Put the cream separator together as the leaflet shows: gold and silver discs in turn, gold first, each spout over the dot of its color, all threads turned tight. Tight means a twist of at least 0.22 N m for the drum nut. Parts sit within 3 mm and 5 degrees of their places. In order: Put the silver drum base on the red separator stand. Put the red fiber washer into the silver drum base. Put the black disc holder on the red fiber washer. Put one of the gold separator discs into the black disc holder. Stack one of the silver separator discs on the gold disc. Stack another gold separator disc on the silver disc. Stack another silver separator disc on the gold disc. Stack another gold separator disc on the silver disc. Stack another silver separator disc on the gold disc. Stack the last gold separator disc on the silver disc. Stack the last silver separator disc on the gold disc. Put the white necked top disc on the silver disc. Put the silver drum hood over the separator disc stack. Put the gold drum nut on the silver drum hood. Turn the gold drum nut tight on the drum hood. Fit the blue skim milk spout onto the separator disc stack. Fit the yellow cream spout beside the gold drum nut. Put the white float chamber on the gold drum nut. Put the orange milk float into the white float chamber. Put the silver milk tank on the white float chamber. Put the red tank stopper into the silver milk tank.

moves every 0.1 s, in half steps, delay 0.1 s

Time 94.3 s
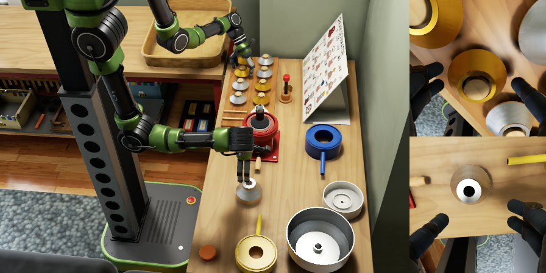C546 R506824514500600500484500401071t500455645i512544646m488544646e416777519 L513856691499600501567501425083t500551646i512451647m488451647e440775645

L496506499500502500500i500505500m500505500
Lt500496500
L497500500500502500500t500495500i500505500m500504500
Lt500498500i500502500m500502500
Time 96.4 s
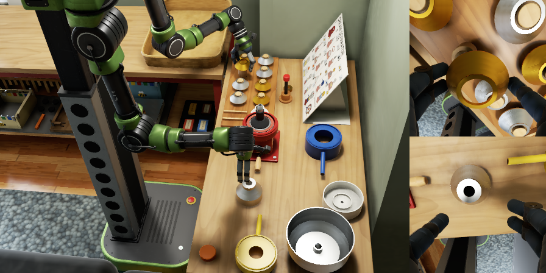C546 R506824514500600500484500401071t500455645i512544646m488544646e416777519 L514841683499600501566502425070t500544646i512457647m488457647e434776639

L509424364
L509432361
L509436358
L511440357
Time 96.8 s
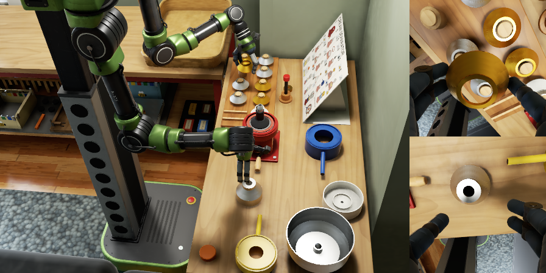C546 R506824514500600500484500401071t500455645i512544646m488544646e416777519 L516828660499600502566502425070t500544646i512457647m488457647e426777631

L511444354
L511448354
L512450353
L512452353
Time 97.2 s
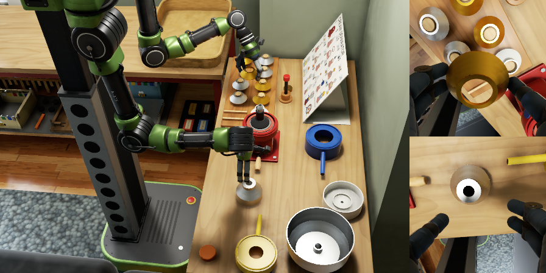C546 R506824514500600500484500401071t500455645i512544646m488544646e416777519 L518817635499600502566502425070t500544646i512457647m488457647e421777630

L512456350
L512460350
L513464348
L512472350
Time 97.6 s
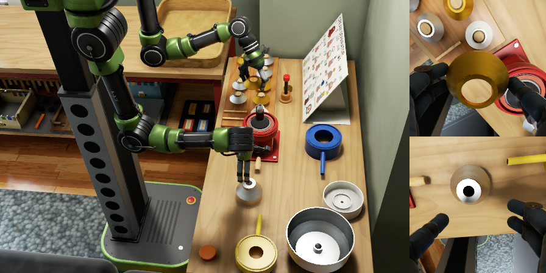C546 R506824514500600500484500401071t500455645i512544646m488544646e416777519 L521809609499600502566502425070t500544646i512457647m488457647e424777631

L511482357
L508500385
L504518418
L501520456
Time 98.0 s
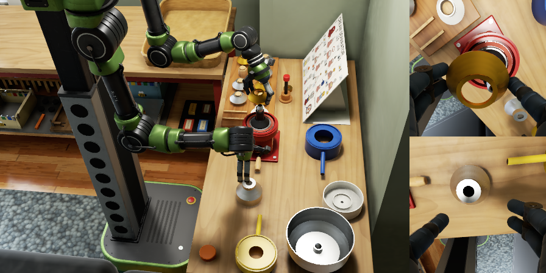C546 R506824514500600500484500401071t500455645i512544646m488544646e416777519 L523806585499600502566502425070t500544646i512457647m488457647e432777628

L498512482
hold
hold
hold
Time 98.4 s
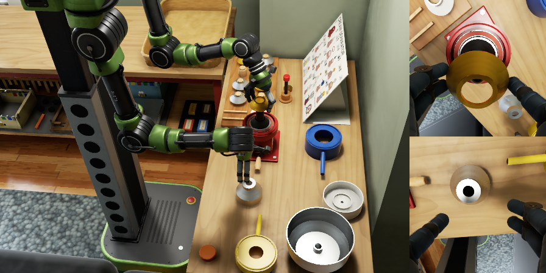C546 R506824514500600500484500401071t500455645i512544646m488544646e416777519 L524808579499600501566502425070t500544646i512457647m488457647e434777627

hold
L497502503
L499502504
hold
hold
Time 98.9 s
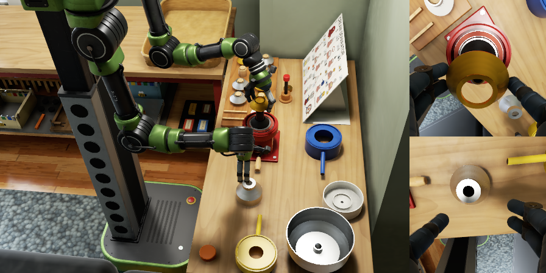C546 R506824514500600500484500401071t500455645i512544646m488544646e416777519 L524808580499600501566501425070t500544646i512457647m488457647e433777627

hold
L499520501
L499540501
L497558500
L497564500
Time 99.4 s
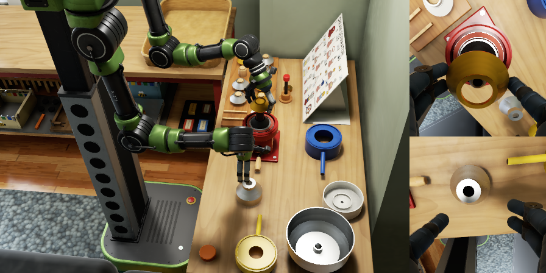C546 R506824514500600500484500401071t500455645i512544646m488544646e416777519 L524811580499600501566501425070t500544646i512457647m488457647e433777627

L497568500
L496568501
L496564501
L497558500
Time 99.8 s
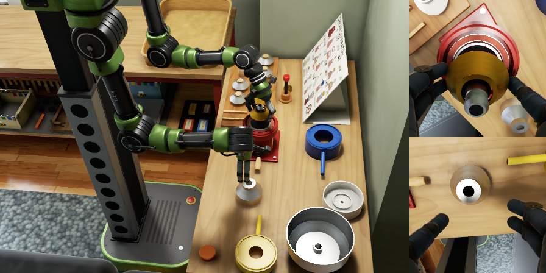C546 R506824514500600500484500401071t500455645i512544646m488544646e416777519 L524822580499600501566502425069t500544646i512458647m488458647e431777628

L499538501t500502500i500499500m500498500
L497520500501500499500i500498500
hold
hold
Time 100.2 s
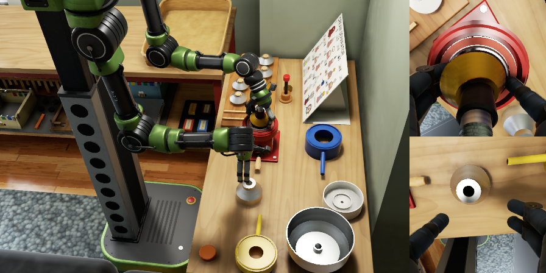C546 R506824514500600500484500401071t500455645i512544646m488544646e416777519 L524829580499600501566502425067t500543646i512459647m488459647e431777628

hold
R497500500 L499500501t500503500i500497500m500497500
L499500501500502500500t500511500i500491500m500491500
Lt500512499
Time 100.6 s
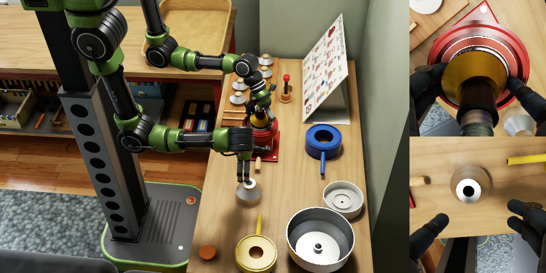C546 R506824514500600500484500401071t500455645i512544646m488544646e416777519 L524829580499600502566502425069t500544646i512458647m488457647e430777628

L497498503500500500500t500507500
L499484518t500502500
L502470541
L508470583
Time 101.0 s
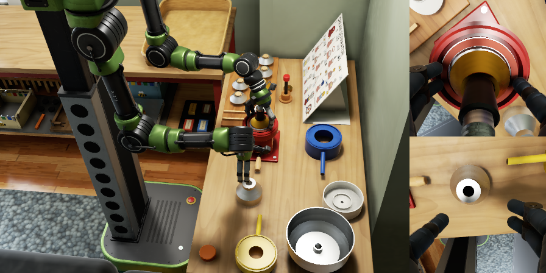C546 R506824514500600500484500401071t500455645i512544646m488544646e416777519 L524828581499600501565502424086t500553646i512450647m488450647e430777628

L513480621t500499500
R497500503 L516494650
L518502662
L518508665
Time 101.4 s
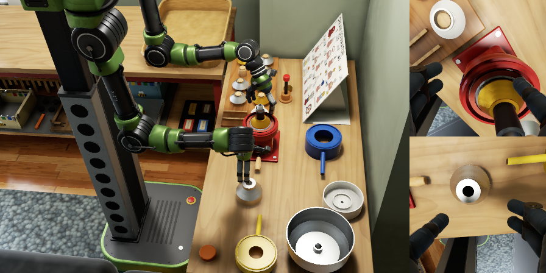C546 R506824514500600500484500401071t500455645i512544646m488544646e416777519 L526824598499600501565501424086t500553646i512450647m488449647e428777630

L519514667
L519518667
L519520667
L517522667
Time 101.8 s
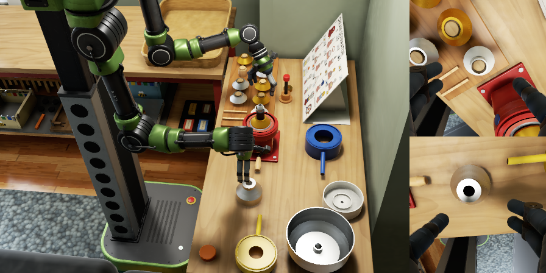C546 R506824514500600500484500401071t500455645i512544646m488544646e416777519 L530826627499600501565501424086t500552646i512450647m488449647e430777631

L518524665
L518530665
L518534662500500500500
L517540658
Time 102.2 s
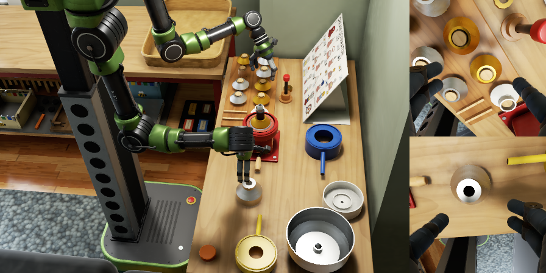C546 R506824514500600500484500401071t500455645i512544646m488544646e416777519 L534830655499600501565501424086t500552646i512450647m488449647e439776636

L516544650
L512550623
L507550590
L501536551
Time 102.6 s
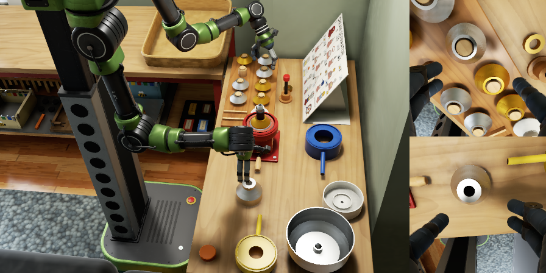C546 R506824514500600500484500401071t500455645i512544646m488544646e416777519 L537838681499600500565501424086t500552646i512450647m488449647e450772647

L499518521
hold
hold
hold
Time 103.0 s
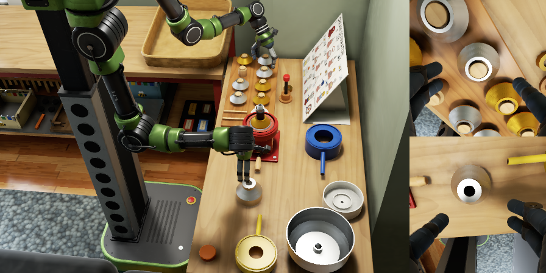C546 R506824514500600500484500401071t500455645i512544646m488544646e416777519 L537842688499600501565501424086t500552646i512450647m488449647e454770651

hold
hold
hold
L496498496
hold
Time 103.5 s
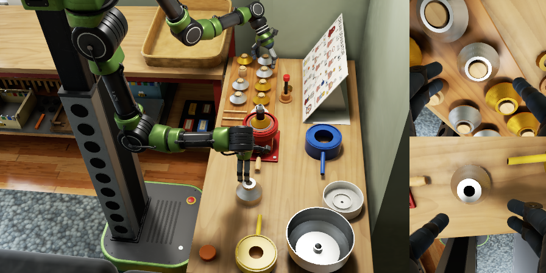C546 R506824514500600500484500401071t500455645i512544646m488544646e416777519 L537842688499600501565501424086t500552646i512450647m488449647e454770651

hold
hold
hold
L499516499500498500500t500498500i500501500m500501500
L499534499t500495500i500503500m500503500
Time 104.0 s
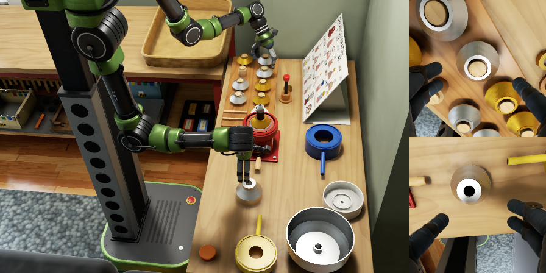C546 R506824514500600500484500401071t500455645i512544646m488544646e416777519 L537842687499600501565501424086t500552646i512450647m488449647e453770651

L497554497t500499500i500501500m500501500
L496562499
L496562499
L496552499
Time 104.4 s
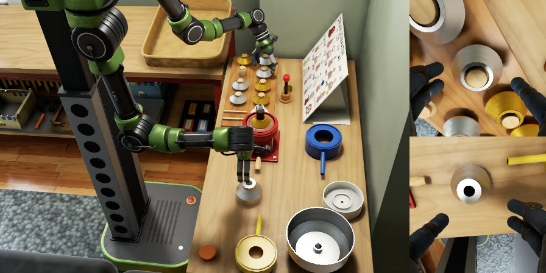C546 R506824514500600500484500401071t500455645i512544646m488544646e416777519 L537852687499600501566501425082t500550646i512451647m488451647e455770652

L496534499
Lt500496500i500504500m500504500
Li500505500
Lt500496500m500504500
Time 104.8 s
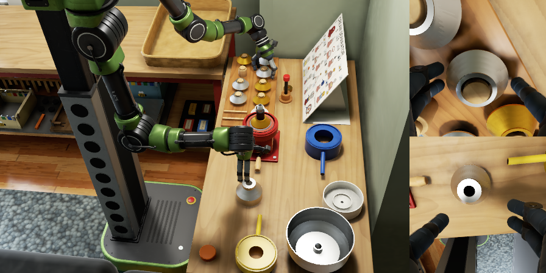C546 R506824514500600500484500401071t500455645i512544646m488544646e416777519 L537857687499600501566501425077t500548646i512454647m488453647e457768654

Lt500495500i500504500m500505500
Lt500497500i500502500m500502500
Lt500495500i500504500m500503500
Lm500503500
Li500504500m500504500
Lt500496500
L497484497m500504500
L497456497
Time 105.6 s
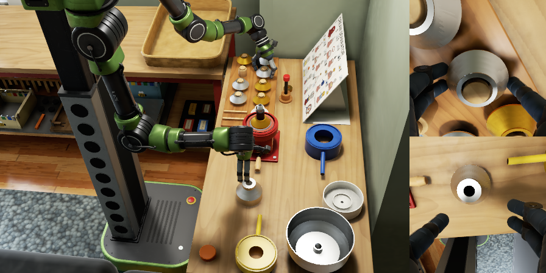C546 R506824514500600500484500401071t500455645i512544646m488544646e416777519 L537857687499600501566501425070t500544646i512457647m488456647e457768654

L495426479
L491402446
L485394410
L480396380
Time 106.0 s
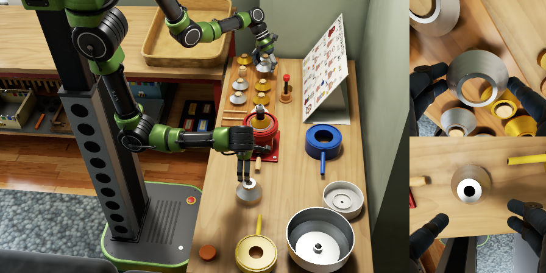C546 R506824514500600500484500401071t500455645i512544646m488544646e416777519 L537845682499600501566501425070t500544646i512457647m488457647e453771649

L478406362
L477416352
L477424349
L476430346
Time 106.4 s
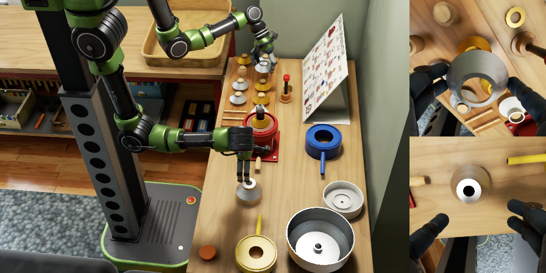C546 R506824514500600500484500401071t500455645i512544646m488544646e416777519 L534828659499600502566502425070t500544646i512457647m488457647e441775638

L476436346
L476440343
L476444343
L476446341
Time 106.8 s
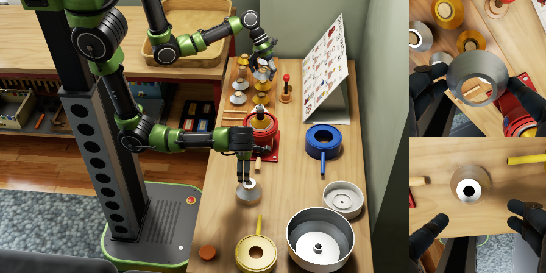C546 R506824514500600500484500401071t500455645i512544646m488544646e416777519 L531817633499600502566502425070t500544646i512457647m488457647e433777632

L476450341
L478454339
L476460341
L476468341
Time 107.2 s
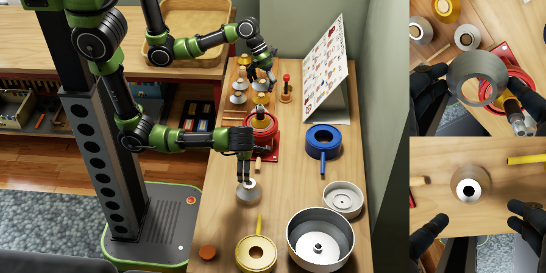C546 R506824514500600500484500401071t500455645i512544646m488544646e416777519 L527808605499600502566502425070t500544646i512457647m488457647e430777630

L478486359
L483508389
L488520429
L492516465
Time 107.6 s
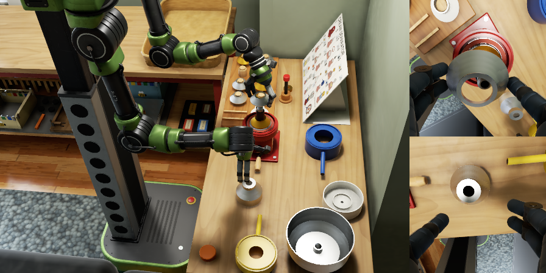C546 R506824514500600500484500401071t500455645i512544646m488544646e416777519 L524806582499600501566502425070t500544646i512457647m488457647e433777627

hold
hold
hold
hold
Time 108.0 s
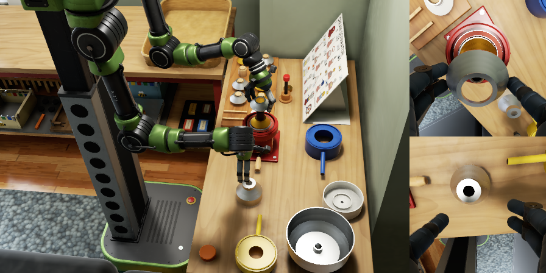C546 R506824514500600500484500401071t500455645i512544646m488544646e416777519 L524808579499600501566501425070t500544646i512457647m488457647e434777627

hold
L497502503
hold
L497502503
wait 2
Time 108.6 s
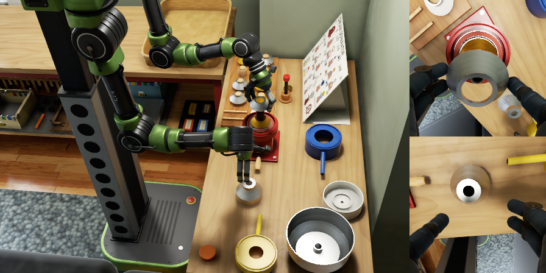C546 R506824514500600500484500401071t500455645i512544646m488544646e416777519 L524808579499600501566501425070t500544646i512457647m488457647e434777627

L499520501
L497540503
L496558501
L496564501
L497566500
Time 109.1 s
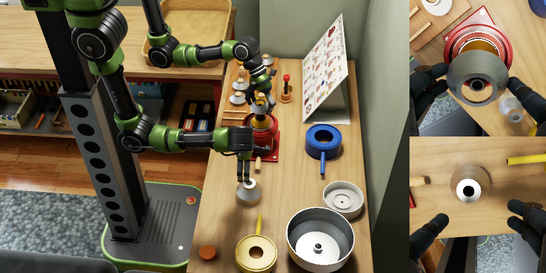C546 R506824514500600500484500401071t500455645i512544646m488544646e416777519 L524813580499600501566501425070t500544646i512457647m488457647e432777627

L497566500
L497564500
L497558500
L496540501
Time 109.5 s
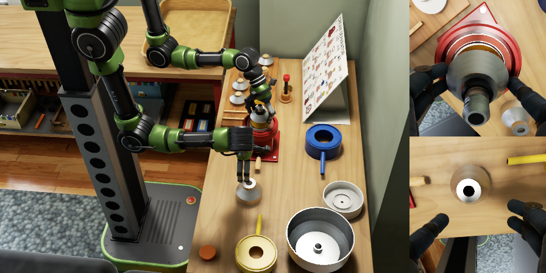C546 R506824514500600500484500401071t500455645i512544646m488544646e416777519 L524824579499600501566501425070t500544646i512457647m488457647e431777628

hold
hold
hold
hold
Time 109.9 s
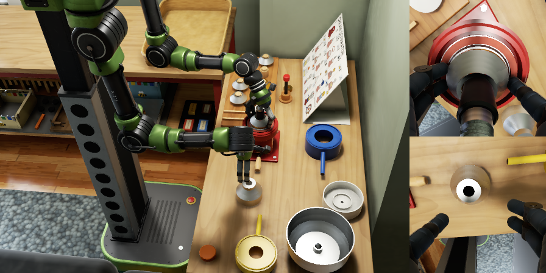C546 R506824514500600500484500401071t500455645i512544646m488544646e416777519 L524829580499600501566501425070t500544646i512457647m488457647e430777628

L497500500500502500500t500498500i500502500m500502500
Lt500501500i500501500m500501500
Lt500502500i500498500m500498500
L499496501t500503500i500497500m500497500
L499474510t500503500i500495500m500495500
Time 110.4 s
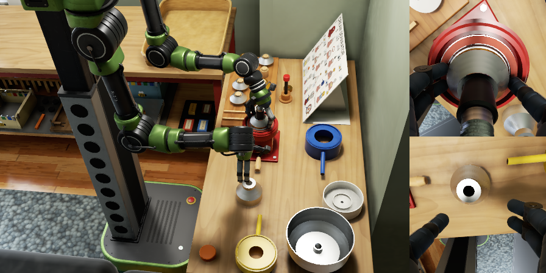C546 R506824514500600500484500401071t500455645i512544646m488544646e416777519 L524829580499600501565501424072t500546646i512457647m488456647e430777628

L500454525t500506500i500493500m500494500
L505456569
L509478612
L512510645
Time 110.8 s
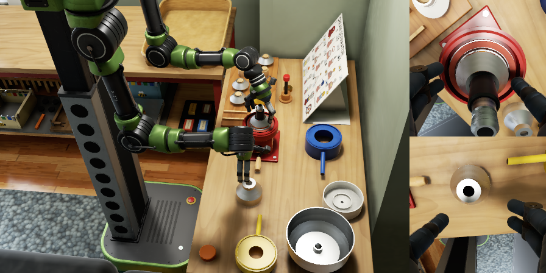C546 R506824514500600500484500401071t500455645i512544646m488544646e416777519 L525823584499600501565501424084t500551646i512450647m488450647e430777629

L512536657
L512554660
L512564657
L512570651
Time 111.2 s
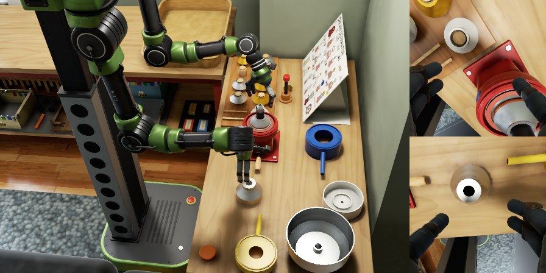C546 R506824514500600500484500401071t500455645i512544646m488544646e416777519 L527827609499600500565501424086t500552646i512449647m488450647e427777630

L512570645
L510562624
L507552599
L502532561
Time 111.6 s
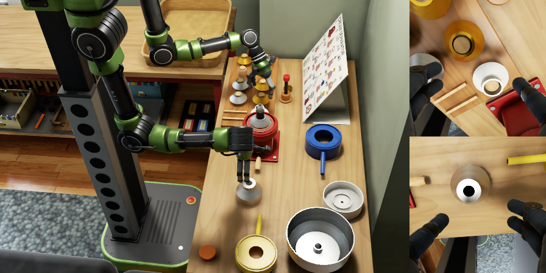C546 R506824514500600500484500401071t500455645i512544646m488544646e416777519 L529838634499600500565501424086t500552646i512449647m488450647e430777631

L499516530
hold
hold
hold
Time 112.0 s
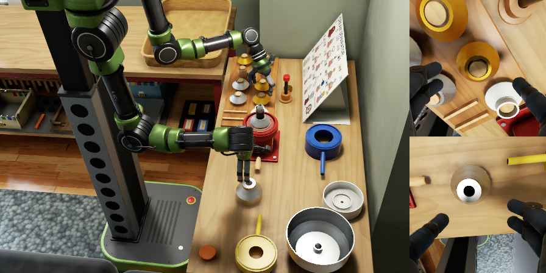C546 R506824514500600500484500401071t500455645i512544646m488544646e416777519 L530842642499600500565501424086t500552646i512449647m488450647e433777633

hold
hold
L499518499500498500500t500499500i500501500m500501500
L499534499t500496500i500503500m500503500
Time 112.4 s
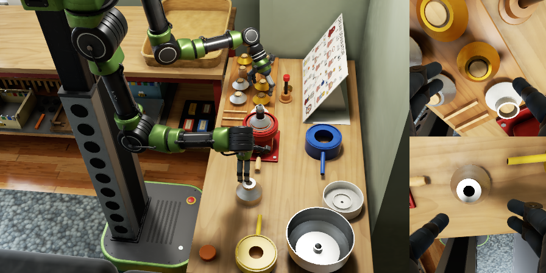C546 R506824514500600500484500401071t500455645i512544646m488544646e416777519 L530842642499600501565501424086t500552646i512449647m488450647e433777633

L499554499t500499500i500501500m500501500
L497564500t500496500i500503500m500503500
L497564500t500501500i500500499m500499500
L497556500
